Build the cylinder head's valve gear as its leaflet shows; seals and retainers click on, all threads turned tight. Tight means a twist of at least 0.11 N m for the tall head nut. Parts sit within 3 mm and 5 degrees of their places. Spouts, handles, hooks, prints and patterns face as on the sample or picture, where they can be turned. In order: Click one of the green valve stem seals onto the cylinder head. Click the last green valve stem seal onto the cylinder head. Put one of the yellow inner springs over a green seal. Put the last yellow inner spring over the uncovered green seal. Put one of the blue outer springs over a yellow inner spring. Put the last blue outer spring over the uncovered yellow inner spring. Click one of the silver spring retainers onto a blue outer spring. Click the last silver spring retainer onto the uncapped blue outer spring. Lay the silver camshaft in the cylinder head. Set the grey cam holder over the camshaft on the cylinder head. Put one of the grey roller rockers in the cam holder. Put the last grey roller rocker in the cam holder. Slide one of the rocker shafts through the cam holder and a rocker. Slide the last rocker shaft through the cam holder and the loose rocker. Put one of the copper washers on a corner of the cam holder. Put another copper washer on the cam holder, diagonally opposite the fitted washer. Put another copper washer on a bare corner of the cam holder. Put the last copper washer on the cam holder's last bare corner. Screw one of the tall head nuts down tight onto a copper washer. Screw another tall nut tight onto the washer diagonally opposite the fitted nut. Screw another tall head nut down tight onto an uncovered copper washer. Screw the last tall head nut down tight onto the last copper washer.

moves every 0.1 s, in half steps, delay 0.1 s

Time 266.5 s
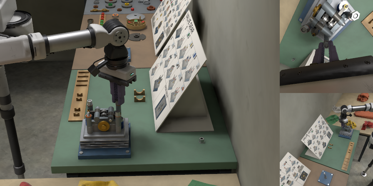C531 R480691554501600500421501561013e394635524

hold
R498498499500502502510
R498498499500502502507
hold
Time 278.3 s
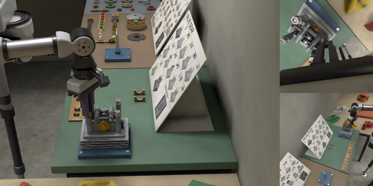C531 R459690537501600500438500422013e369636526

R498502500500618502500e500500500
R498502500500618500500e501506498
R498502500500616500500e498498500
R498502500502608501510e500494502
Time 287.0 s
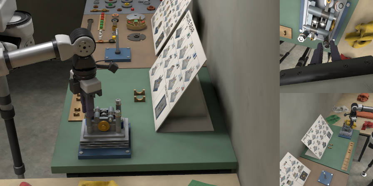C531 R458690537501600500561500421020e370647522

R502500500500384500500
R500500500500390500500e499492502
R500500500502430500500e495484505
R498500500500472500500
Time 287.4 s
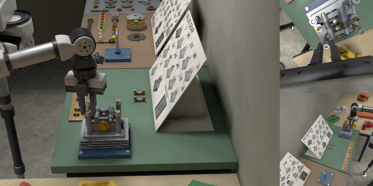C531 R459690537501600500600499491020e371648522

hold
R500500500500500500480
hold
R500500500
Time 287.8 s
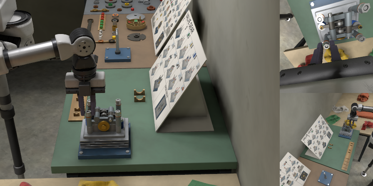C531 R458690537501600500600499503020e370646523

hold
hold
hold
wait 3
R500502500500548500500
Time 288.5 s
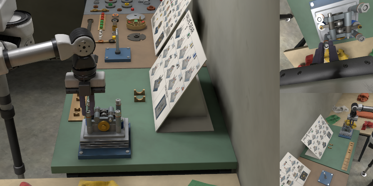C531 R459690537501600500600499503013e370646523

R500502500500594500500
R498502500500614502500
R498502500500616502500
R498502500500616500500e496476509
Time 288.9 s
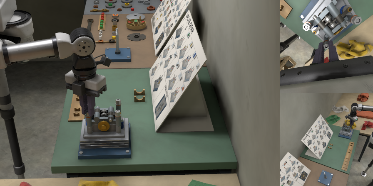C531 R459690537501600500582499443013e369641524

R498500500500616500500e498484507
R498500500500616500500e500502500
R498500500500616502500e500496502
R498500500500616502500e501506498
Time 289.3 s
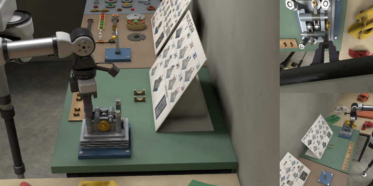C531 R459690537501600500513500401013e369637526

R498500500500618500500e499496502
R498500500500618500500e500504498
R498500500500616500500e498496500
R498500500500616500500e500506498
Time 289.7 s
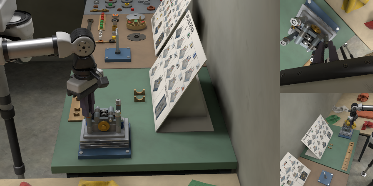C531 R459690537501600500435500424013e369637526

R498500500500616500500e499496502
R498500500502616500500e500506498
R498500500502616500500e499496502
R498500500500616500500e501506498
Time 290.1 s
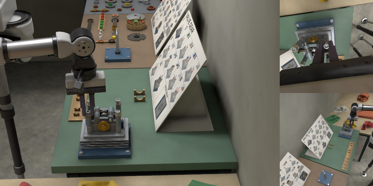C531 R459690537501600500400501497013e369637526

R498500500500610502510e500498500
R498500500500570502507
R498500500500528500500
hold
